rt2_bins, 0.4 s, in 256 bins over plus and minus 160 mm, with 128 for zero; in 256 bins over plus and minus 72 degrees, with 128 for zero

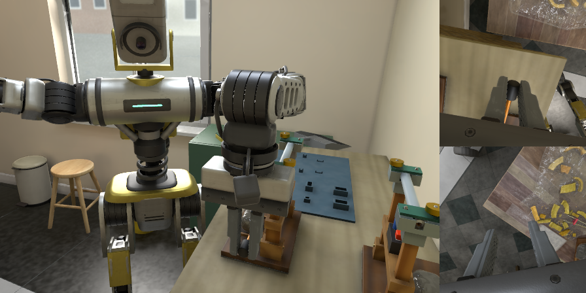R 401 -331 332, 1 0 -100, 94 35 1, 41. L 578 117 254, 0 0 -100, -55 -84 0, 15. Base. Camera 919 -4 532, -91 22 -34, 23 97 2

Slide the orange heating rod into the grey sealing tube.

0 128 128 128 128 128 128 161 119 134 128 128 128 128 255 128 128 128
